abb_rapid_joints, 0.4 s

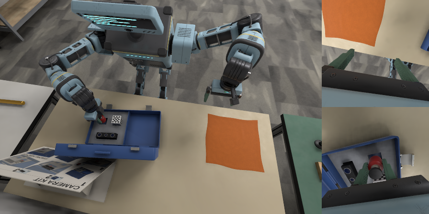R joints 130 31 -89 94 -85 94 -35, 549 -141 62, 1 0 -100, -99 -14 -1, 37. L joints 31 119 16 104 121 -93 20, 420 456 207, 0 0 -100, 0 -100 0, 110. Torso joints 282. Base. Camera 838 285 823, -48 -12 -87, -19 98 -3
T_ROB_R: MoveAbsJ [130.2,31.5,-88.6,94.4,-85.5,93.8,-34.9], vmax, fine, tool0;
T_ROB_R: g_MoveTo 36.7;
T_ROB_L: MoveAbsJ [31.2,119.1,15.9,104.4,121.1,-92.9,20.4], vmax, fine, tool0;
T_ROB_L: g_MoveTo 110.0;
Set_torso [282.4];
Set_base [0.0,0.0,0.0];

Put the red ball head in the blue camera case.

T_ROB_R: MoveAbsJ [129.9,31.6,-88.5,94.4,-85.6,93.4,-35.0], vmax, fine, tool0;
T_ROB_R: g_MoveTo 0.3;
